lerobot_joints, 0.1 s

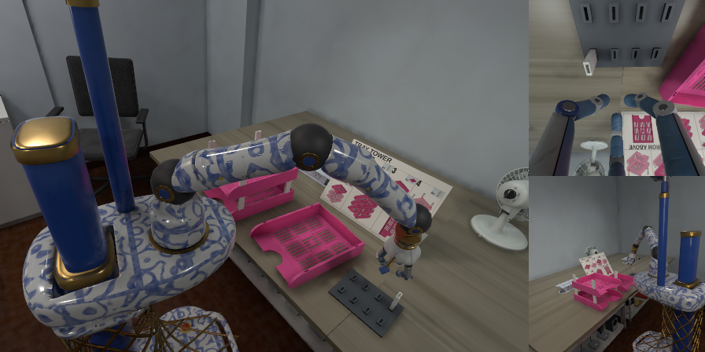R joints 39 56 12 71 8 41 -115, 627 -284 138, 31 10 -94, 21 96 18, 26, tips 0 -21 147, 18 10 146, -18 10 146. Torso joints 572. Base. Camera -45 -612 822, 41 72 -56, 89 -44 10
{"j1.pos": 39.0, "j2.pos": 56.3, "j3.pos": 11.6, "j4.pos": 71.4, "j5.pos": 8.2, "j6.pos": 41.1, "j7.pos": -115.5, "grip.pos": 18, "thumb_x.pos": 0.0, "thumb_y.pos": -20.8, "thumb_z.pos": 146.7, "index_x.pos": 18.1, "index_y.pos": 10.4, "index_z.pos": 146.3, "middle_x.pos": -18.0, "middle_y.pos": 10.3, "middle_z.pos": 146.2, "t1.pos": 572.5, "forward.pos": 0.0, "left.pos": 0.0, "turn_left.pos": 0.0}

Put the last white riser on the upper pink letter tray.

{"j1.pos": 42.4, "j2.pos": 61.4, "j3.pos": 12.1, "j4.pos": 63.9, "j5.pos": 8.2, "j6.pos": 44.3, "j7.pos": -119.7, "grip.pos": 18, "thumb_x.pos": 0.0, "thumb_y.pos": -20.7, "thumb_z.pos": 146.7, "index_x.pos": 17.5, "index_y.pos": 9.9, "index_z.pos": 146.6, "middle_x.pos": -18.1, "middle_y.pos": 10.5, "middle_z.pos": 146.1, "t1.pos": 572.4, "forward.pos": 0.0, "left.pos": 0.0, "turn_left.pos": 0.0}
